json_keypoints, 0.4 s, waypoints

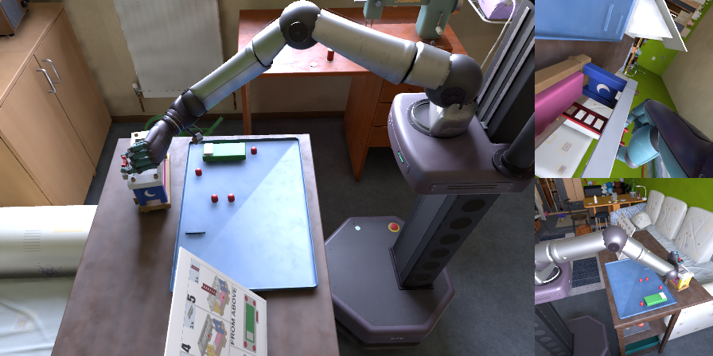R 825 27 147, 95 20 -25, -20 98 1, 18, tips 15 24 124, 15 70 126, 7 44 70, -10 41 62, -21 40 56. Base. Camera 478 681 872, -1 -63 -77, -100 2 -1
{"arm": {"points": [711.7, 3.1, 177.4, 829.2, 8.0, 147.2, 821.5, 45.5, 147.5], "thumb": [15.1, 23.6, 123.9], "index": [14.8, 69.8, 125.7], "middle": [6.7, 44.0, 69.5], "ring": [-9.7, 40.6, 61.6], "little": [-21.0, 40.1, 55.7]}, "base": [0.0, 0.0, 0.000]}

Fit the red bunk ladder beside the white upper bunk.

{"arm": {"points": [711.4, 3.0, 170.5, 828.6, 9.8, 140.2, 821.6, 43.6, 140.4], "thumb": [15.3, 26.1, 123.5], "index": [15.2, 67.0, 124.9], "middle": [6.7, 44.2, 69.0], "ring": [-9.8, 40.5, 61.5], "little": [-20.6, 40.1, 55.8]}, "base": [0.0, 0.1, 0.000]}
